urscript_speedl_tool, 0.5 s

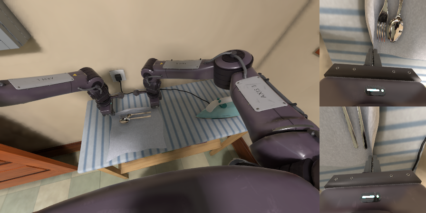R -36 594 428, -1 100 6, -21 -6 98, 2. L -277 594 375, -1 100 7, 20 7 -98, 2. Base. Camera 630, 0 81 58, 100 0 0

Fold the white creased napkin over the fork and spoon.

speedl(in_tool([0.000, -0.102, -0.027, -1.05, -0.01, 0.00]), a=5) # right
rq_move(243) # right
speedl(in_tool([0.004, 0.099, -0.025, 1.06, 0.01, 0.01]), a=5) # left
rq_move(247) # left
set_base([0.000, 0.000, 0.000])
